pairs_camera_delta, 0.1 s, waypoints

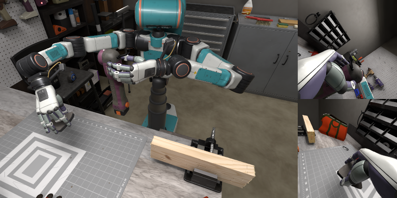R -310 72 657, 29 70 65, 27 60 -76, 26, tips 9 18 127, 23 81 124, 6 37 104, -23 96 120, -33 110 93. L -110 -127 587, -91 -32 25, 40 -59 70, 51, tips 14 -15 122, 20 -81 123, 3 -81 123, -12 -82 120, -29 -78 107. Camera 634, 1 -76 -64

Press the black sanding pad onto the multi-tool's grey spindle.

R: position x=+0 y=-43 z=-10 rotation rx=+3.9 ry=+13.1 rz=-4.0 grip=-15 thumb thumb_x=-5 thumb_y=+22 thumb_z=-4 index index_x=+0 index_y=-3 index_z=+0 middle middle_x=+0 middle_y=+0 middle_z=+0 ring ring_x=+3 ring_y=-17 ring_z=+2 little little_x=+2 little_y=-1 little_z=+1 | L: position x=+0 y=-2 z=-1 rotation rx=-0.1 ry=-0.6 rz=-0.1 grip=-14 thumb thumb_x=+6 thumb_y=-37 thumb_z=-13 index index_x=+0 index_y=+21 index_z=-3 middle middle_x=+0 middle_y=+16 middle_z=-4 ring ring_x=+0 ring_y=+7 ring_z=-1 little little_x=-1 little_y=+1 little_z=+0
